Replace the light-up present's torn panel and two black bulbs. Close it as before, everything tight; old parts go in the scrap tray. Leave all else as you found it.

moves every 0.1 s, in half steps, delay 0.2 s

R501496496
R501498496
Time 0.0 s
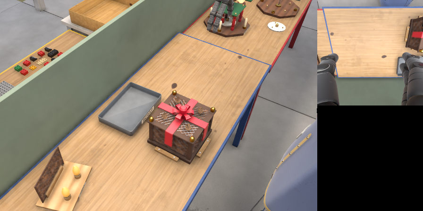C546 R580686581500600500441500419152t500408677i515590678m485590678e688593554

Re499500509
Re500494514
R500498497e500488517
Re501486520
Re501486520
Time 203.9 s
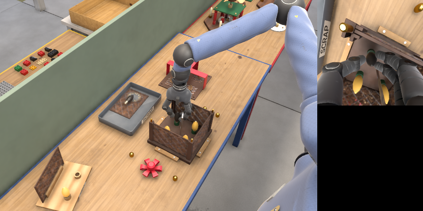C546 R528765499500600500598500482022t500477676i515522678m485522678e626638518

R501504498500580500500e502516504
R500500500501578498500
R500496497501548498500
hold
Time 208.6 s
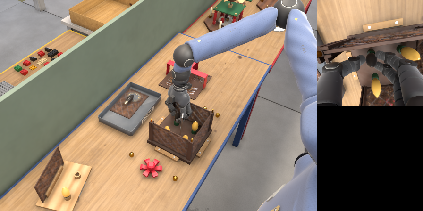C546 R528767500499600500571500429021t500478677i515522678m485521678e628643520

Rt500506497i500494498m500494497
R500496497501496498500t500508496i500491497m500491496
R501496496500478500500m500492497
R501494496500458500500t500508497e497494498
R501494496500446500500
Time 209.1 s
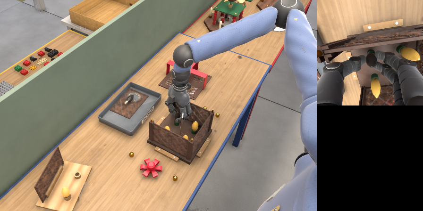C546 R528767500500600500573500431018t500480676i515521678m485519678e627643520

R501494496500444500500i500493498
R500494497500444500500
R500494497500448500500e497492498
R500490497500468500500
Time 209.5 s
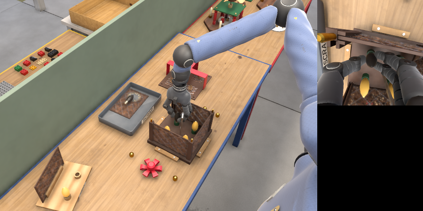C546 R528767499500600500593500464017t500480676i515520678m485519678e627641519

R500488497
R501488498
hold
R500490497
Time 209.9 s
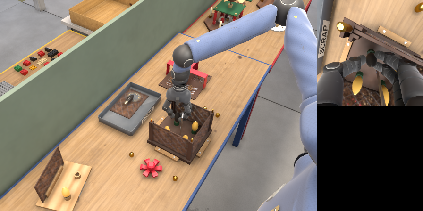C546 R528766499500600500598500483018t500480676i515520678m485519678e626640519

hold
R500496497
hold
hold
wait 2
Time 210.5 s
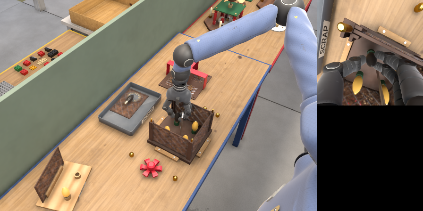C546 R528766499500600500598500482018t500479676i515520678m485519678e626640519

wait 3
Rm500493498
R500494497t500504499i500497499m500497499
R500492497t500499500i500501500m500501500
Rt500498500i500502500m500502500
Rt500497500i500503500m500503500
Rt500497500
R501498498500504500500
R501502498500532500500m500502500
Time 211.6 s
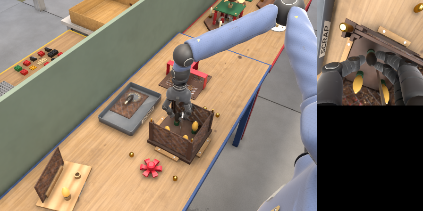C546 R528765499500600500598500482024t500476676i515523678m485522678e626639519

R501506498500564500500t500499500
R501504498501580498500i500501500e501518506
R501500498501578498500t500499500
R500496497500548500500
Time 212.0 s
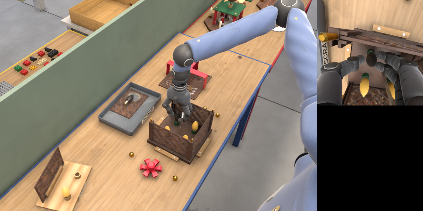C546 R528767500500600500588500453026t500475676i515524678m485524678e627641519

R500498497500518500500
hold
R500496497
hold
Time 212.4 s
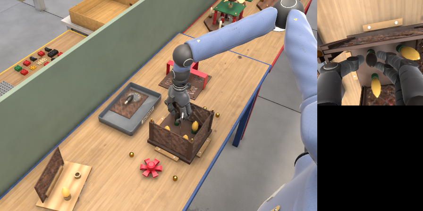C546 R528767500500600500570500429028t500474676i515524678m485524678e627643520

hold
Rt500505500i500495500m500495500
hold
Ri500495500m500495500
Ri500499500m500499500
Rt500503499i500497499m500498499
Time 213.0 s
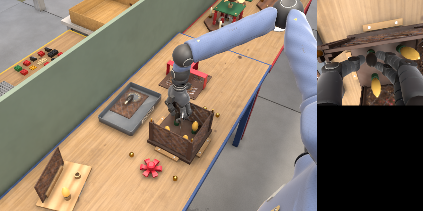C546 R528767500500600500571500429021t500478676i515522678m485521678e627643520

Rt500506498i500495498m500496498
Rt500508497i500493497m500494498
hold
R500496497502488501500t500508497i500492498m500494498
R501496496502466501500e501494498
R501496496500450500500t500505499i500494499m500496499
R501496496500444500500t500506498i500494498m500495499
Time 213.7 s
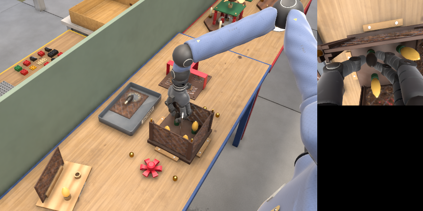C546 R528767500500600500573500432018t500480676i515521678m485519678e627643520

R500496497500444500500t500507498i500493498
R500496497500446500500t500508497m500494498e498494499
R501494496500458500500t500509497i500492498
R502490497500480500500m500493498
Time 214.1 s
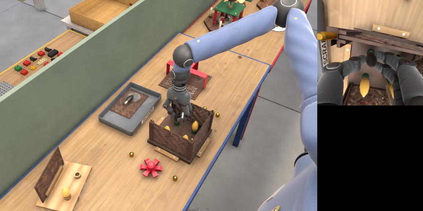C546 R528766499500600500595500469018t500479676i515521678m485519678e626641519

R501490498t500508497m500495498
Rt500506498i500494498m500496499
hold
hold
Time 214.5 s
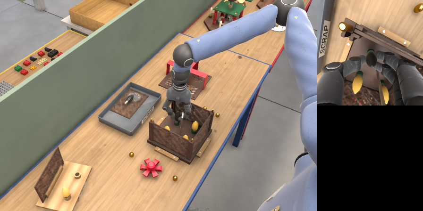C546 R528765499500600500598500483017t500480676i515520678m485519678e626640519

R500474497
R500448497e513478495
R500422497e517464490
R501406496e516458487
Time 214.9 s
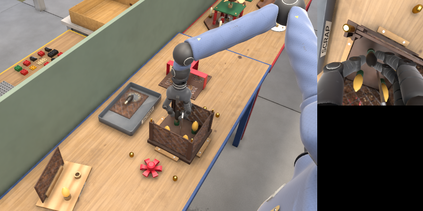C546 R528762499500600500598500482018t500479676i515521678m485519678e627639519

R500396497e519456487
R498390499t500508497i500493497m500494498e516456484
R496392499t500509497i500492497e513460485
R487398505496502499500m500493498e505456482
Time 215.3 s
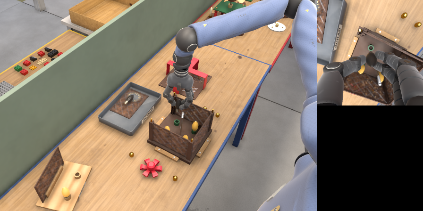C546 R528740499500600500598500482018t500480676i515520678m485519678e632628515

R460430526486508502500e485468487
R433466546478512504500e463494496
R421504559474516506500e450524509
R420528561474516506500t500508497m500494498
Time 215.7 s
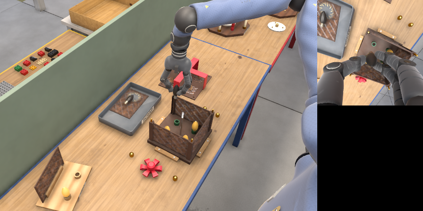C546 R522725503498600493598500479017t500480676i515520678m485518678e632621512

R426544556477516508500t500509497
R431558549479516509500
R437568544480514511500
R441572542480514511500
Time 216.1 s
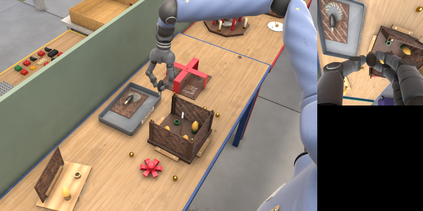C546 R505732515493597475595499468017t500480676i515520678m485518678e620627514

R441576542483514510500
R443576543483514510500
R445572540485512511500e455570508
R449566535485512511500
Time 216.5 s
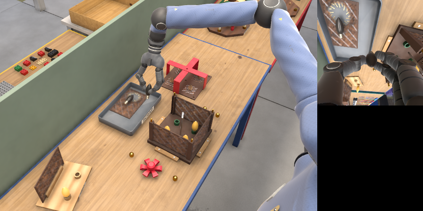C546 R492747524484591462591499459017t500480676i515520678m485518678e610641517

R462552527489510509500
R474536516493508507500
R488516506
R497504500t500508497i500493498m500495498
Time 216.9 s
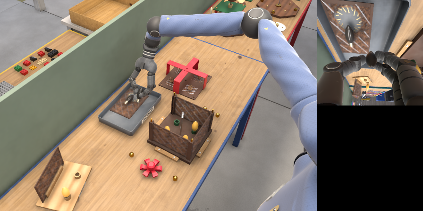C546 R482760532476585454588499453017t500480676i515520678m485518678e601654518

Rt500506498i500494498m500496499
hold
R500500497
R501516498
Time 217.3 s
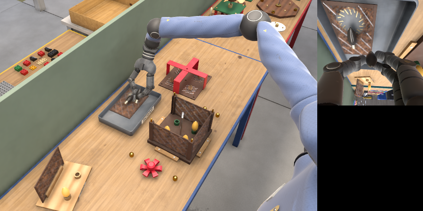C546 R481761532474585454588500452018t500480676i515520678m485519678e600657518

R503534500
R504546501
R504546501
R503536502
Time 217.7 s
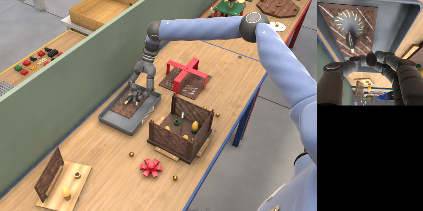C546 R481767533475585454588500452018t500480676i515521678m485519678e599659519

R503528502
R503522502
R505520503
R504512501
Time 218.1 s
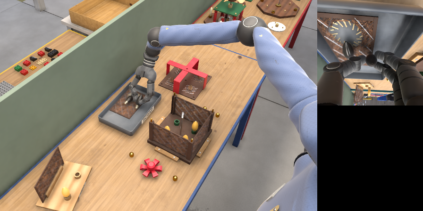C546 R481775534474585454588500452018t500479676i515520678m485520679e598664519

Ri500495499m500493498
hold
R500496497
Rt500505498i500496498m500495498
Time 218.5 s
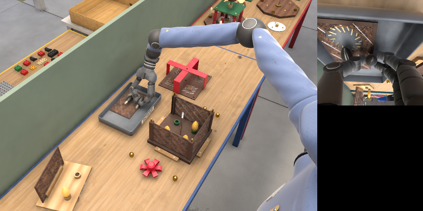C546 R482777534474585454587500452019t500479676i515520678m485520679e598665519

Rt500502499i500499499m500498499
Rt500499500i500501500m500501500
Rt500498500i500502500m500503500
Rt500497500i500503500m500504500
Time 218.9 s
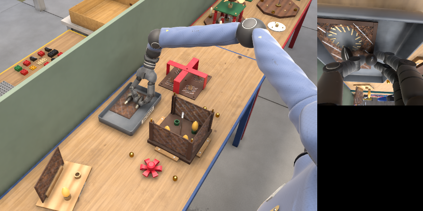C546 R482777535474585454587500452020t500478677i515521678m485520678e598665519

Rt500496500i500504500m500505500
R501492496t500493500i500507500m500508500
R501470496t500494500m500506500
R497448490
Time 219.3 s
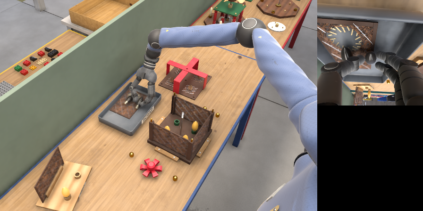C546 R482777534474585454587500452031t500473677i515526678m485526678e598665519

R482440463504504498500m500501500
R466446430508508496500
R455462404509512494500e495484497
R451480397510512493500
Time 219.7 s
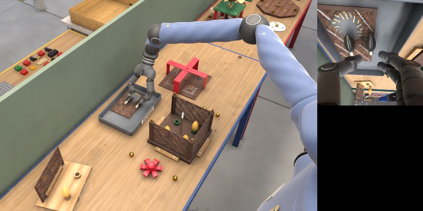C546 R479768530474586456586500450038t500469677i515529678m485530679e600661519

R447488394510512493500
R448488393510514493500
R449488395509514494500
R448488393509512494500e442492481
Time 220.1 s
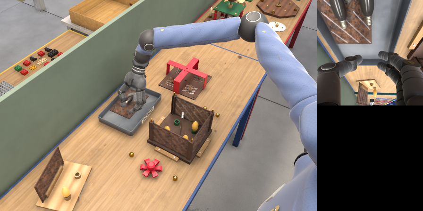C546 R468764506475591466581500441038t500469677i515529678m485530679e596658518

R450488394509512491500e431490476
R448486393509512491500e425490471
R447490394509514491500e424490469
R449490395510514493500
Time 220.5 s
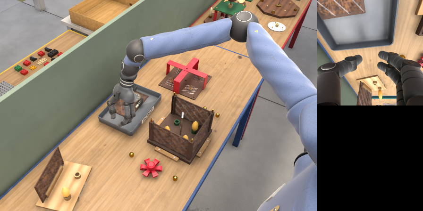C546 R457762484478594475575500433038t500469677i515529678m485530679e583655513

R449488395509512491500
R448488393509512491500
R447490391509512491500e402488441
R449490395509512491500e402484434
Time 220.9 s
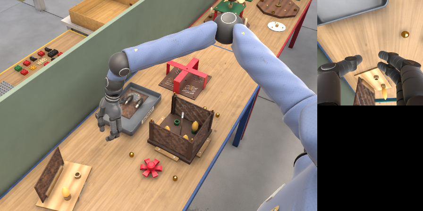C546 R447760465481596482569500427038t500469677i515529678m485530679e570653507

R447488394507514490500
R449490395507514490500
R447490394508512489500
R446488393510512490500
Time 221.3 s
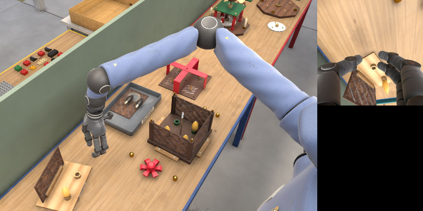C546 R435759440487599490560500420038t500469677i515529678m485530679e545649489

R447488391509514491500e405488396
R448490393507514490500e411468383
R451490397507512490500e415464374
R452488405507510490500e427468375
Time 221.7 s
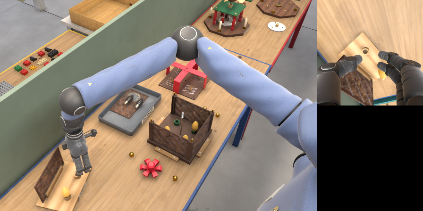C546 R424757418494600496552500415038t500469677i515529678m485530679e525645467

R463492427505508493500e445478398
R475492448503506495500e462496429
R488496475501504498500e480506466
hold
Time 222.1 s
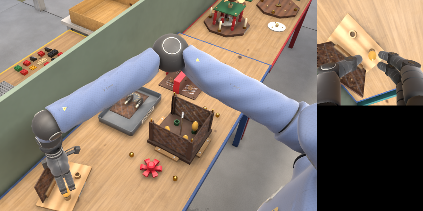C546 R416756402500600500546500411038t500469677i515529678m485530679e513640445

hold
hold
hold
R501516498
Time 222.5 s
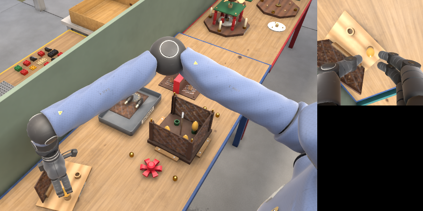C546 R415756401500600500546500411038t500469677i515529678m485530679e512640444

R501536498
R500550497
R500552497
R500546500
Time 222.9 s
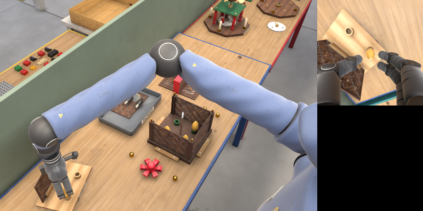C546 R415761401500600500546500411038t500469677i515529678m485530679e512642444

R500536500
R501520498
hold
hold
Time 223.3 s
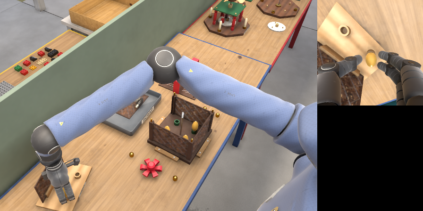C546 R415770402500600500546500411038t500469677i515529678m485530679e510649445

hold
Rt500509500i500491500m500491500
Rt500512500i500488500m500487500
Rt500505500i500496500m500496500
Rt500504499i500496499m500496499
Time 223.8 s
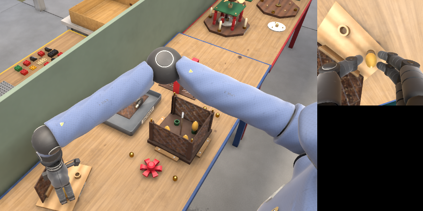C546 R415771402500600500546500411024t500476677i515523678m485523679e510650445

Rt500507498i500495498m500494498
Rt500510496i500492497m500492497
R501486498
R501462498t500509497i500493498m500492497
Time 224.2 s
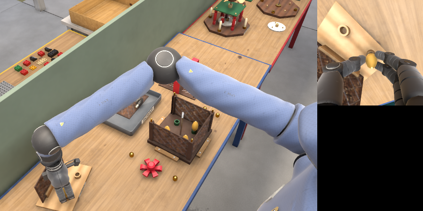C546 R415771402500600500546500411018t500479676i515520678m485520678e510650445

R508436503i500493498
R518416513500496500500
R538424529500490500500e532444530
R560444550500486500500
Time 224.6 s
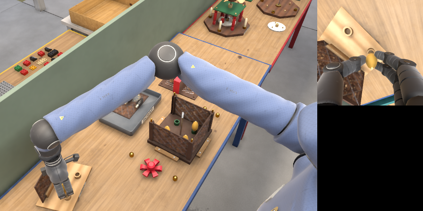C546 R416759403500600500547500412018t500480676i515520677m485520678e513643447

R577466564501484498500
R582474570500482497500
R584476569498480499500
R585476567498480499500e571470572
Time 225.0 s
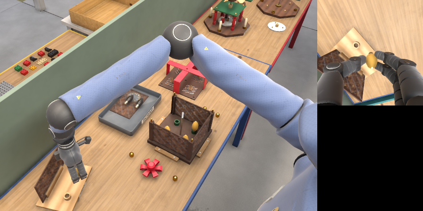C546 R429751413499600501555501417017t500480676i515519677m485520678e522634457

R583476566500480497500e571468562
R582476568501482498500e572472561
R582478568501482498500e575478560
R582476568500480497500e577478557
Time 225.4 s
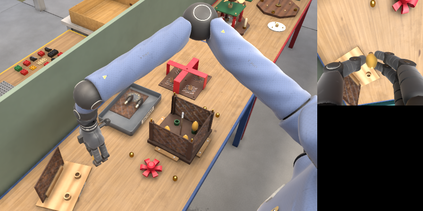C546 R448746430499600500568501427017t500480676i515519677m485520678e542626477

R580476567500480497500e578480553
R580476567501482498500e582480550
R582478568501482498500e584482547
R580476567500482500500e586484544
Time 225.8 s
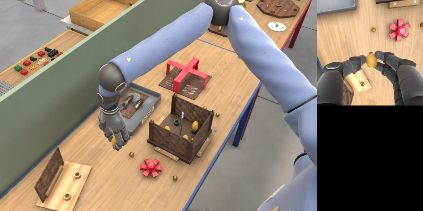C546 R463742444499600500577500436017t500480676i515519677m485520678e556621486

R580476567498482499500e588486542
R580476567500480497500
R582476568501480498500
R582476568501480498500
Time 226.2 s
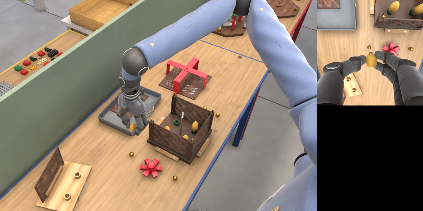C546 R483737461499600500586500449017t500480676i515519677m485520678e580616498

R582476565501482498500e592490526
R582474565501482498500e593490521
R580474567501482498500e593494521
R582476568501480498500e594498520
